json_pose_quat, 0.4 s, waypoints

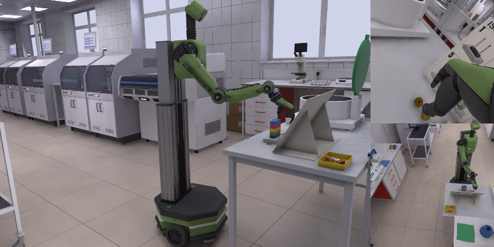R 665 -67 83, 0 0 -100, 97 23 0, 26, tips 15 17 124, 16 74 125, 6 44 73, -10 40 66. Base. Camera 925 -1802 456, -45 87 -22, 89 46 -4
{"arm": {"position": [0.665, -0.067, 0.083], "rotation": [0.000, -0.619, -0.786, 0.002], "gripper": 0.026, "thumb": [0.015, 0.017, 0.124], "index": [0.016, 0.074, 0.125], "middle": [0.006, 0.044, 0.073], "ring": [-0.010, 0.040, 0.066]}, "base": [0.000, 0.000, 0.000]}

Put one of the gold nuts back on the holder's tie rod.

{"arm": {"position": [0.665, -0.067, 0.058], "rotation": [0.000, -0.624, -0.782, 0.000], "thumb": [0.015, 0.018, 0.125], "index": [0.015, 0.075, 0.126], "middle": [0.006, 0.044, 0.074], "ring": [-0.010, 0.040, 0.065]}}
